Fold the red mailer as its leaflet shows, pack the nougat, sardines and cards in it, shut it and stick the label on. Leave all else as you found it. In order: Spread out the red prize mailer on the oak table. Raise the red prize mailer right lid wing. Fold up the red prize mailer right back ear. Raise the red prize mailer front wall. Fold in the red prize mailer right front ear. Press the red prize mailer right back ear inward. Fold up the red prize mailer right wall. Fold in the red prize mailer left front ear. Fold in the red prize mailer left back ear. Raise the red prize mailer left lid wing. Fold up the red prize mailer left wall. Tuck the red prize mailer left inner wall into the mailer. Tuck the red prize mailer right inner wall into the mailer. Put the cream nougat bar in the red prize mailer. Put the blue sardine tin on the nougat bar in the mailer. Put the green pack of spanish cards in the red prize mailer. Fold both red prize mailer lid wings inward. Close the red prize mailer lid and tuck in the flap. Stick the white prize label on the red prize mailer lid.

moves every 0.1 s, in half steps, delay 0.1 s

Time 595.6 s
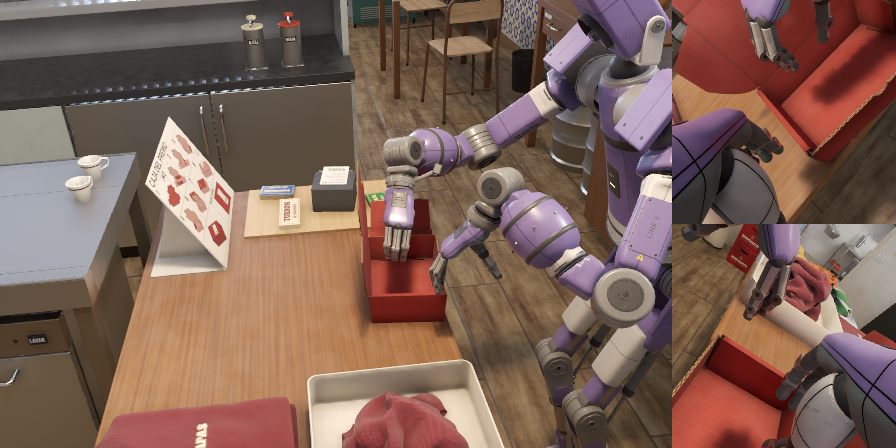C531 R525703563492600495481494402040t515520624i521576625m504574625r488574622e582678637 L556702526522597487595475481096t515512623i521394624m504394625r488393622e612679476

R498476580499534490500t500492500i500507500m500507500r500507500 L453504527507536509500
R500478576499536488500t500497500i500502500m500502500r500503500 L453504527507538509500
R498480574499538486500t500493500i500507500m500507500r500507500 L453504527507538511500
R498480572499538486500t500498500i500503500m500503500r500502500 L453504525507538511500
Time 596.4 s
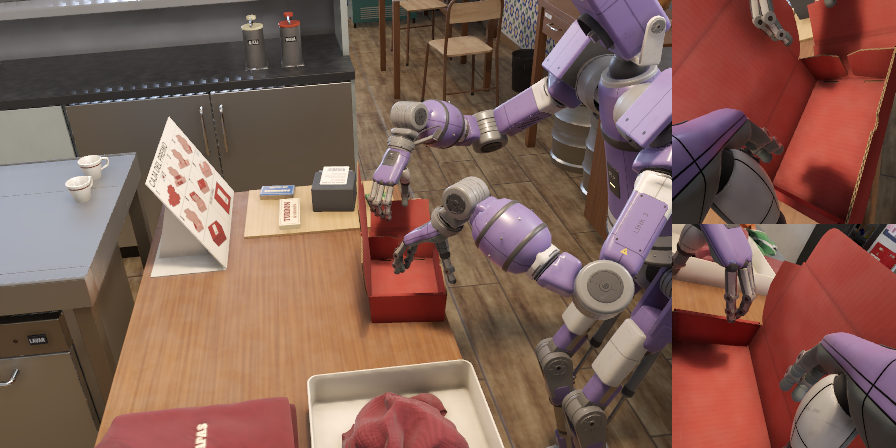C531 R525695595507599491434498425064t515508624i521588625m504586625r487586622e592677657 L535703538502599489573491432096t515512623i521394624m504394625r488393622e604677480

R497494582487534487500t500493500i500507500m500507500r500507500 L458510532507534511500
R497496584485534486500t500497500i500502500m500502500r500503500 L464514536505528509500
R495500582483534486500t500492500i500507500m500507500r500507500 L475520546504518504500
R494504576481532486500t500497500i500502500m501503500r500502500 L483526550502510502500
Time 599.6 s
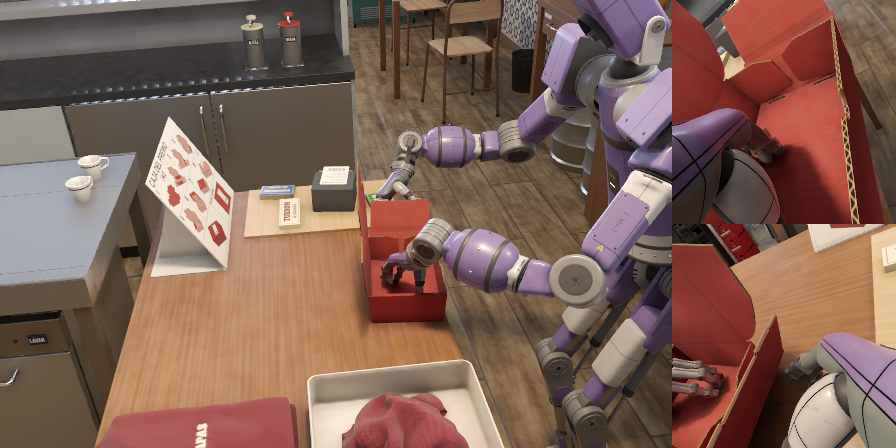C531 R530718617532549419407530481096t516488623i521604625m504606626r487607622e612688660 L528732557492600496544500410096t515512623i521394624m504395625r488393622e601684495

R491488455493504471500
R491488453493514469500 Lm500498501
R494490459497526474500
R500494464500532480500i500503499e528512503 Lm499497501
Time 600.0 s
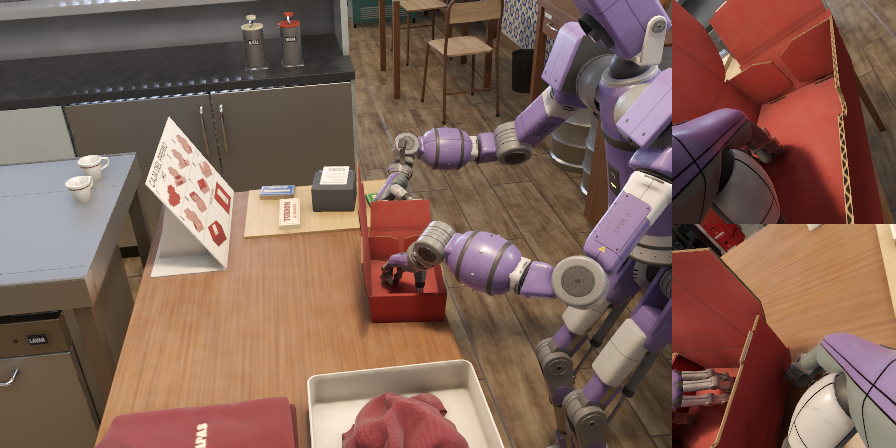C531 R529715608532540414413547489096t516488623i521604625m504606626r487607622e610688657 L528732557491600497544501410096t515512623i521394624m504395624r488393622e602684495

R502494462502536484500
R500498462505536488500i500503499 Lt501500500m500497502
R500500462509536491500i500501500 Lm500496502
R500502464510538497500
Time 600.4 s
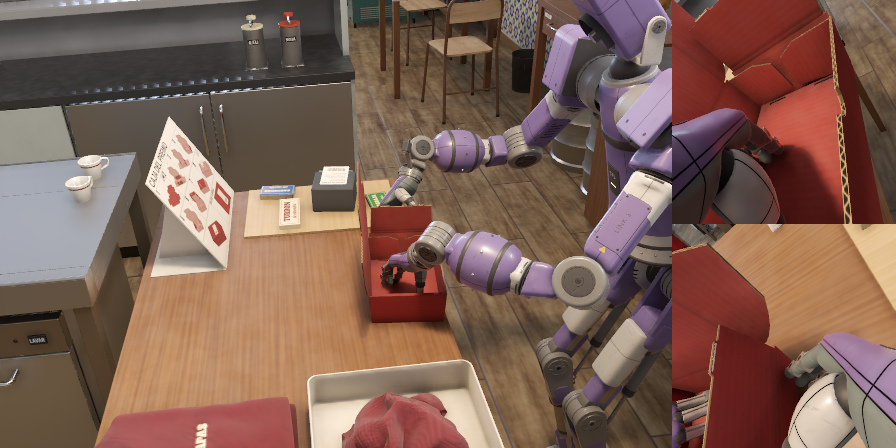C531 R529715600513541410418555513096t515487623i521607624m504606626r487607622e616691657 L528732557491600497544501410096t515512623i521394624m504395625r488393622e602685495

R501504468512536503500t500501500i500499500
R503508474513532511500 Lm499495501
R502512478514526520500
R500516484517516528500 Lm499494500
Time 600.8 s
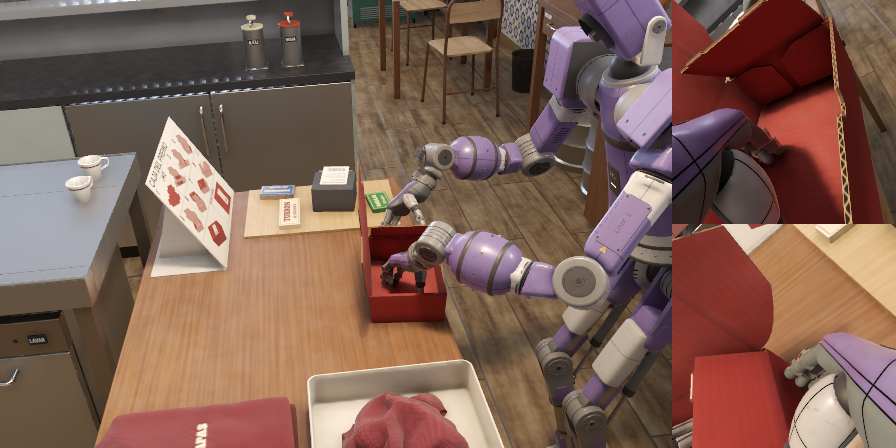C531 R529716595489549414419546537096t514486622i521606624m504606626r487607622e624696652 L528732557491600497544502410096t515512623i521394624m504395626r488393622e602685495

R495520489521506530500t502502501
R493516493525498527500
R492512497530494521500t500504501 Lm500494500
R494510499532492517500
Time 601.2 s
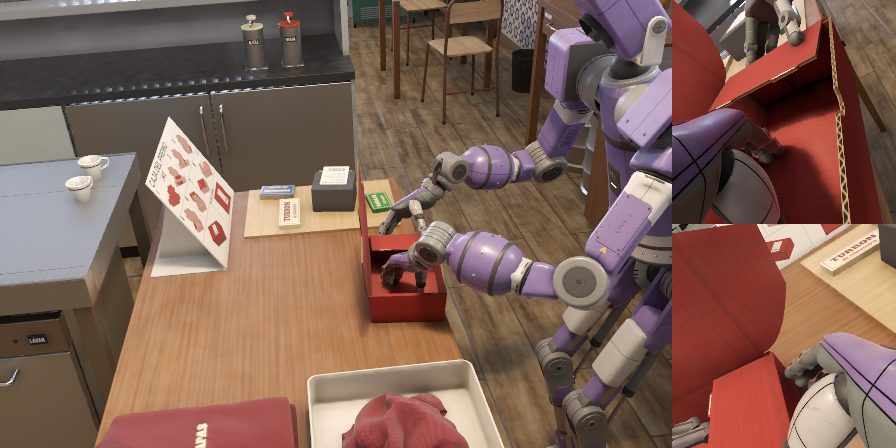C531 R528719594478560423413523543096t517485622i521606624m504606626r487607622e629698649 L528732556491600497544502410096t515512623i521394624m504395626r488393622e602685495

R494510499531490515500t499506502 Lm500494499
R494508501521494510500t498507502 Lm499493499
R494508501t497507502
Rt497508502 Lt500501500
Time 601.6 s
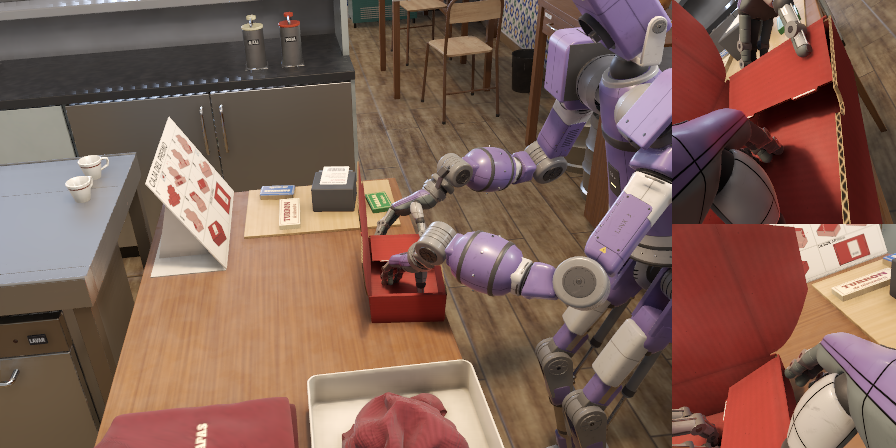C531 R527719594476568431409510541096t518486622i521606624m504606626r487607622e628698649 L528732556491600497544501410096t515512623i521394624m504392625r488393622e602685495

Rt496508502
Lm500497501
Rt495508501 Lm501499501
Rt495507501 Lm501501501
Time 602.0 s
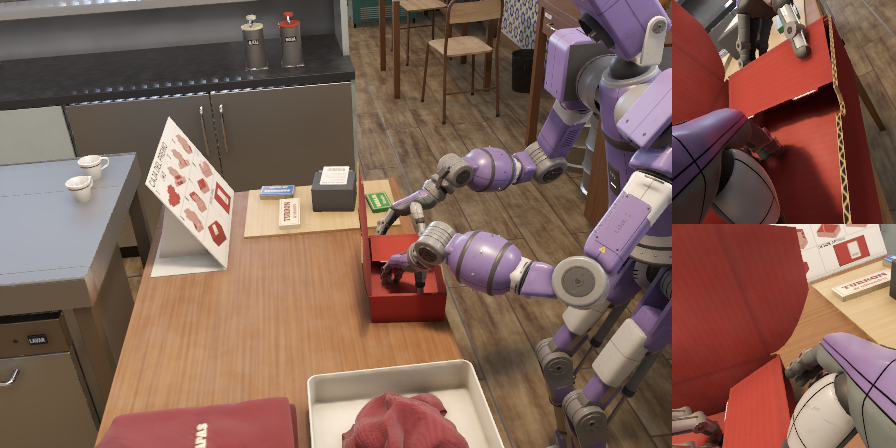C531 R527719594476568431410510541096t517487623i521606624m504606626r487607622e628698649 L528732557491600497544501410096t515513623i521394624m503389625r488393622e602685495

Rt495506501 Lm501502501
Rt494504500 Lm501503501
hold
L500512498t500499500m501504502
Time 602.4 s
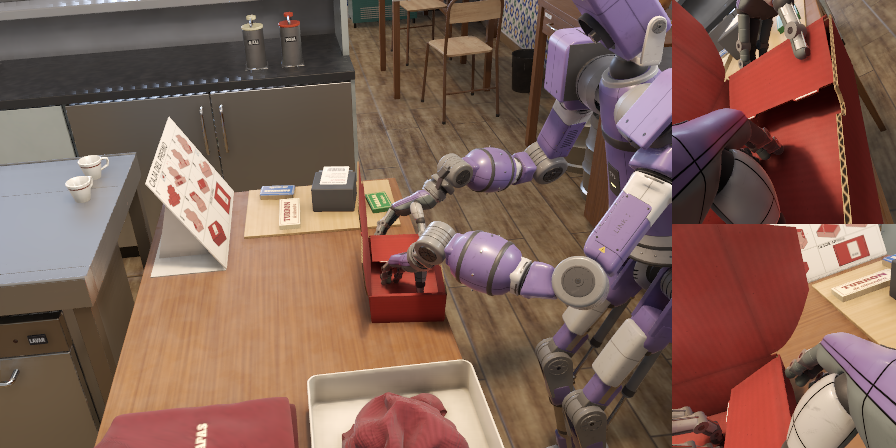C531 R527719593476568431410510542096t516489623i521606624m504606626r487607622e628698649 L528732557491600497545501410096t515513623i521394624m503389624r488393622e602685495

Rt494504500 L500478498m501505502
L500432500t499497501i500502501m501508502r500503500
Rt494504501i501498501 L497404514498506500500
Rt494504501i501497501 L499414526500514500500t500495501i500501500m500501499r500501500
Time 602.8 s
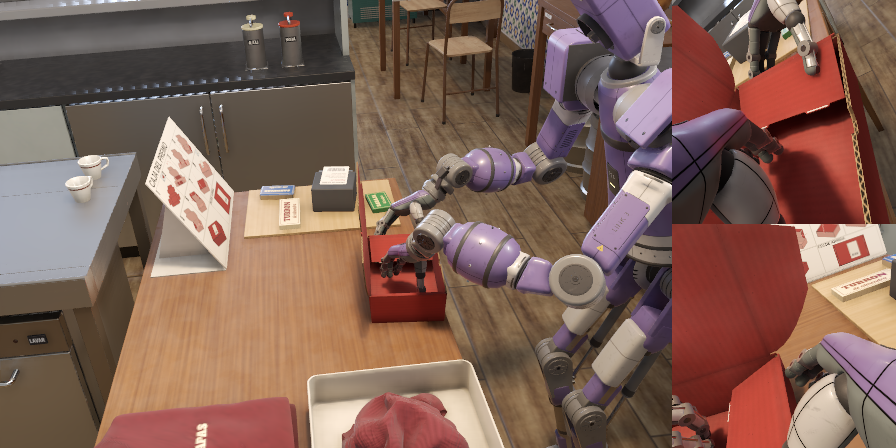C531 R527719594476568431410510542096t516490623i521606624m504606626r487607622e628698649 L528721557492600495543499410096t515511623i521396625m504396626r488396622e599681494

Ri500496501 L499430544500522500500i500504500m500502499r500504500
Rt494504500i500495501 L500446554500528500500t500495500i500503500m500503499
Rt494503500 L499462562502530498500t500495500m500504499
Ri500494502 L499474564502528498500t500495500i500499498m500505500r500505500
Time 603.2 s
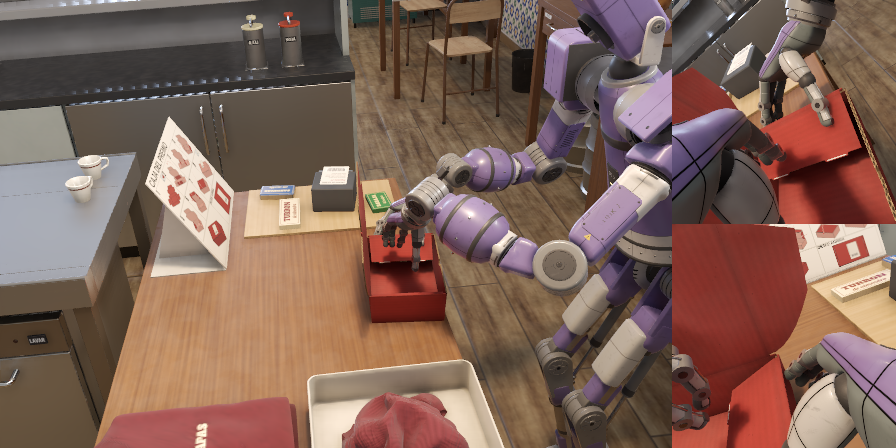C531 R527719594476568431410510542096t515490623i521603624m504606626r487607622e628698649 L528709568492600498526500403087t515504624i521404627m504400625r488399622e591676499

Ri500494502 L501484570502526500500t500494500i500503498m500505500
Ri500493502 L502494575504524500500t500494500i500505498m500507500r500505500
Ri500493502 L502504573504522500500t500494500i500503499r500504500
L503508571504520500500t500494500i500505500m500506500r500505500
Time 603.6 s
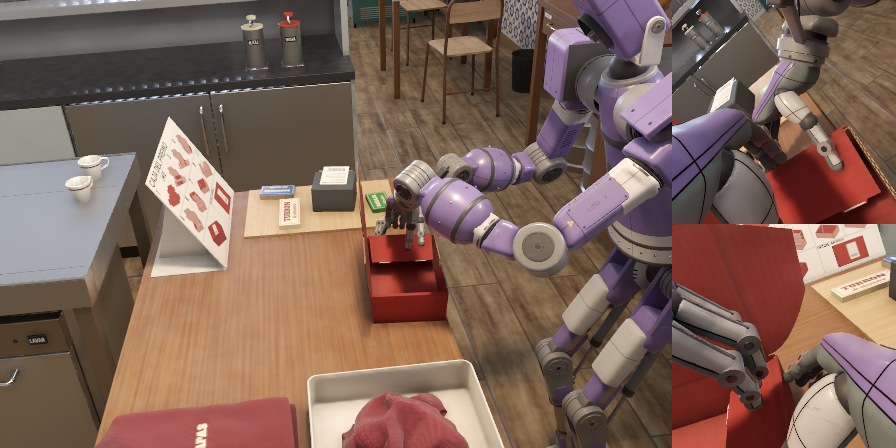C531 R527719594476568431410510542096t515489623i521600626m504606626r487607622e628698649 L529707583491600501508502400075t515497624i521408625m504407625r488405622e585673511

Ri500494501 L501528550508514501500t500494500i500506500m500505500r500509500
L500554522512508501500t500494500i500506500m500506500r500505500
Ri501497501 L502564504510504501500t500495500i500505500m500505500r500504500
Ri501497501 L502558500t500495500i500506500m500506500r500505500
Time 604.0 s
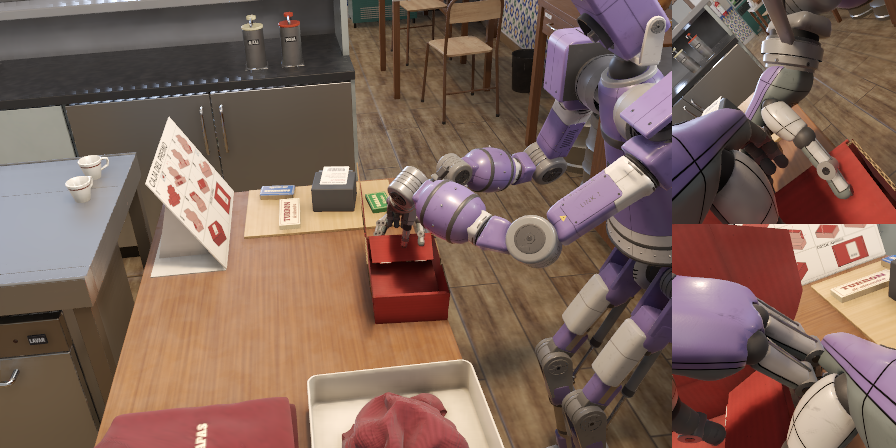C531 R527719594476568431410511542096t515489623i520598626m504606626r487607622e628698649 L529716590491599508500508400061t515490624i521415625m504414625r488413622e587676516

L500544504496500500500t500496500i500506500m500505500
Ri501498500 L499530508488498499500t500496500i500505500m500506500r499506500
Rt496503500 L499522510486498501500t500496500i500505500m500505500r499505500
Rt497503500i500499500 L501524508484498500500t500501500i500506500m500506500r499506500
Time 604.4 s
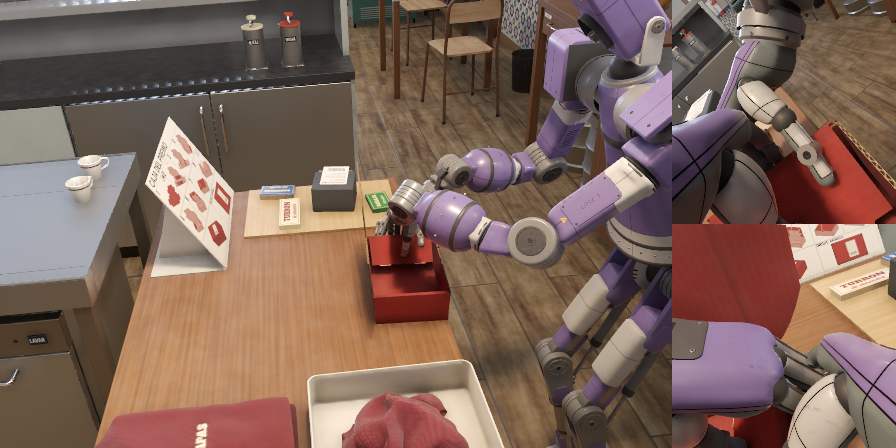C531 R527720594476568431410511542096t513491623i521598626m504606626r487607622e628698649 L529722591491599503501504400050t515486624i521422625m504421625r488421622e587677519

L499528508488498499500m500510500r499505500
R500498500 L499528510492500497500i500505500m500506500r499506500
R501480506 L499530508496500496500i500504500m500505500r500506500
R500458516t502500500 L499526506i500504500m500504500r500506500
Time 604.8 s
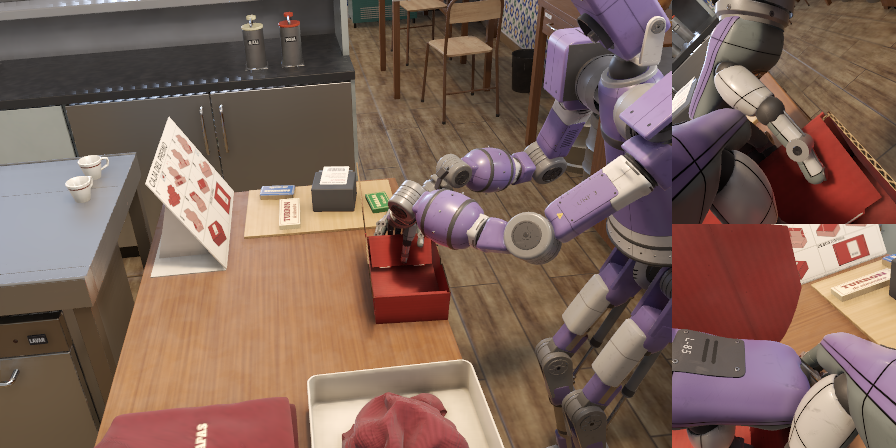C531 R527719594476569431410510541093t511493623i521597626m504606626r487607622e628698649 L529727592492600498501498400045t515489624i521428625m504429625r487428622e586676523

R501454548t504497501i501502500 L502518504t500497500i501500500m499500500r500505500
R504466581502498500500t504495500i500507498 L502506502502500498500t501490500i500502500m499500500
R514480578508490499500i500508498
R525490547516482498500 L500502500t501491500i500504500m500502500r500502500
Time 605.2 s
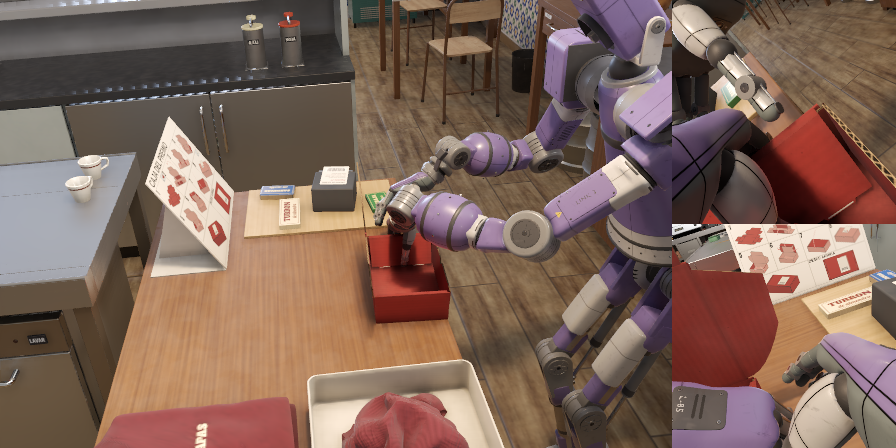C531 R528711607478570432408509539096t515488623i521603625m504606626r487607622e629692661 L529729593493600498501498400039t515484624i521430625m504430625r487432622e587677524

R533500515523476496500i500503499 Lt501491499i500505499m501504499r500503499
R534504502526474497500 Lt501490499i500506499m501505499
R536504500528472497500 Lt500489498i500507498m500505499r500503499
R538504500529470495500 Lt500489499i500507499m500504500
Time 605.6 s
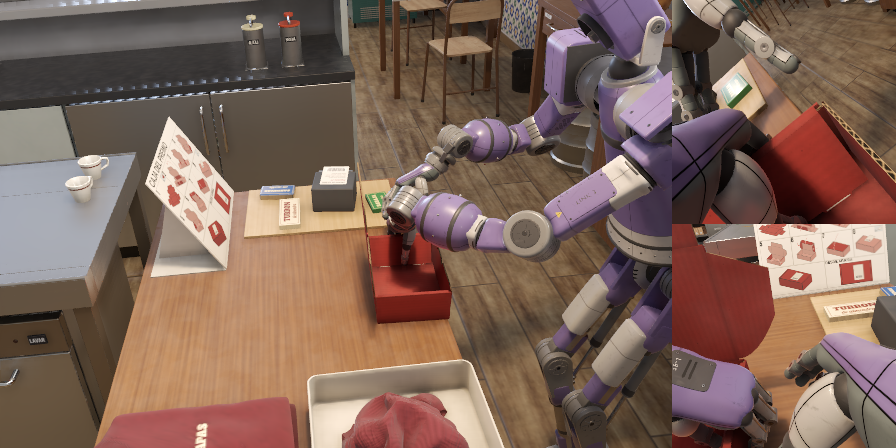C531 R536712610491582444403505523096t515488623i521605624m504606626r487607622e628685670 L529730593493600499501499400029t515478624i521434625m504434624r487434621e587677524

R540506498529470495500 Lt500489498i500508498m500505499
R538508498529472495500 Lt501490498i500508498m500505499r500501500
R538508498529472495500 Lt501488497i500509498m500506499
R539508496528470497500 Lt501486497r500502500
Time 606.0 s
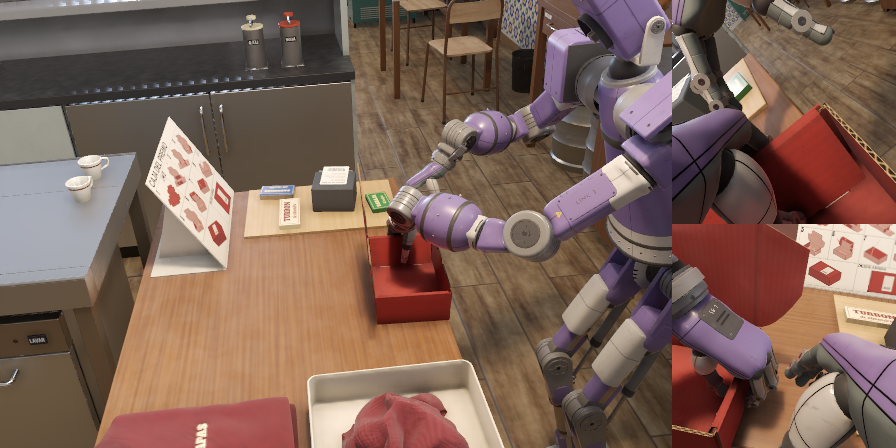C531 R545713610504592461400506504096t515488623i521606624m504606626r487607622e626680675 L529730593493600499501499400025t515476624i521436625m504436625r487436621e587677524

R541510496528470497500 Lt501488498
R539510494529472495500
R536508480527472495500 Lt501483496i499511497m500506498r501502499
R534508461527472495500 Lt501481495r501503499
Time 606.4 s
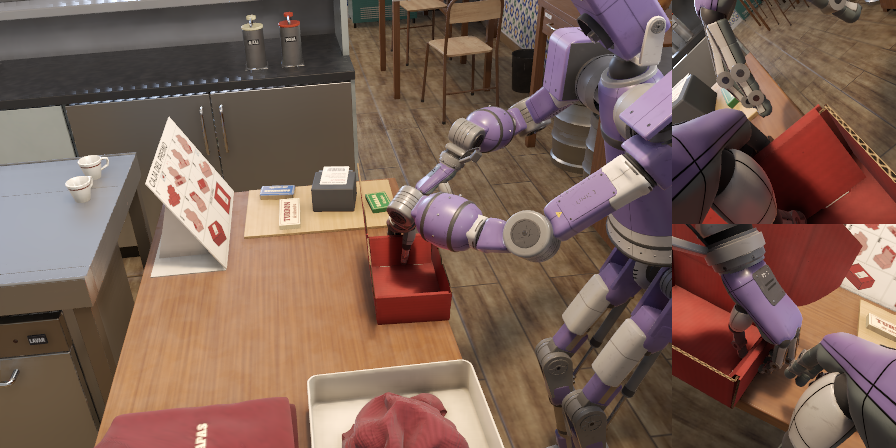C531 R553715609512598483402510484096t515488623i521606624m504606626r487607622e622677676 L529730593493600499501499400023t515475624i521437625m504437625r487437621e587677524

R527506453523478496500 Lt501479494i499513496m500508497
R517504456516484498500 L500500500t502477493i499514495r500502500
R508502467
R503500476 Lt502475492i499514495m501508497
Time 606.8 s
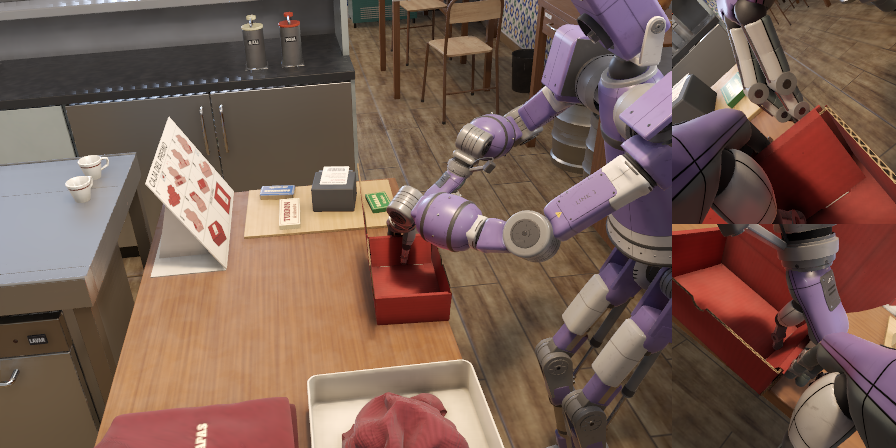C531 R557716601515599497404514474096t515488623i519605624m504606626r487607622e616682670 L529730593493600498501498400021t515475624i521439625m504439625r488438621e587677524

R502500484 Lt503473491r500503499
Ri503501500
R500502496500498500500i504501500 Lt506473491i500513496m500509497r500504499
Lt506475491i500513495m500509497
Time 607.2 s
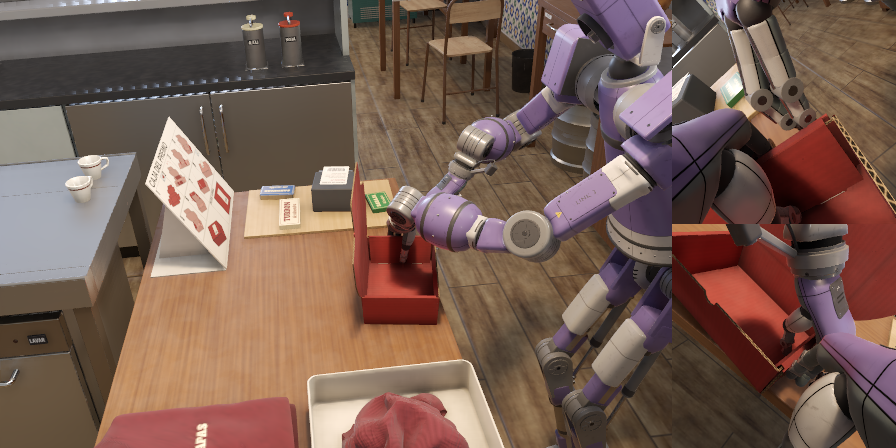C531 R557716599515599497404514474096t515488623i520606624m504606626r487607622e615683668 L529730593493600499501499400009t514467622i521444623m504442624r488440621e587677524

Ri503500500 Lt505477491i499513495m500509497r500504499
Lt505478491i499514495m500509497r500502500
Lt505476490m500510497
Ri501499500 Lt505479492i499511496m501508497
